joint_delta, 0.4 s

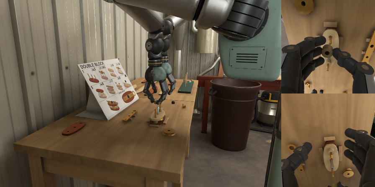R joints 114 24 -120 118 -63 13 -13, 440 -101 121, -3 0 -100, -97 -23 3, 61, tips 0 -40 145, 23 39 147, 0 39 147, -23 39 147. L joints 108 21 -111 123 -68 9 23, 392 61 119, -4 -2 -100, 97 23 -5, 17, tips 0 17 145, 23 -13 146, 0 -18 147, -23 -13 145. Torso joints 766. Base. Camera -8 820 361, 52 -82 -24, -85 -53 0

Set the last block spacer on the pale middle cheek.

R500500500501500500500501t500500500i500500500m500500500r500500500 L470491480476508473487485t500495498i500500500m500506498r500500500 B500500500
